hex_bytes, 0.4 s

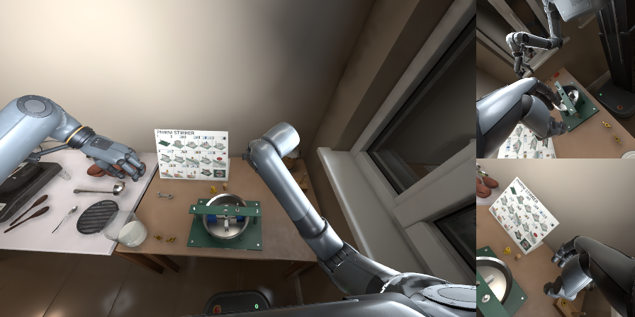R 63 447 406, -1 100 0, -24 0 97, 44, tips 17 16 124, 26 77 125, 6 77 125, -13 40 67. L -343 394 307, 4 100 1, -100 4 8, 34, tips 17 -21 123, 26 -72 125, 6 -72 124, -13 -40 67. Base. Head -4 46. Camera 799, 0 72 70, 100 0 0

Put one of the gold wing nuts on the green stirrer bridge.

7FB7FB8058008008008AE8008008008008008008008008008008008007FA7F7801800800800A4F8008008008008008008008008008008008006C77EA9DB800800
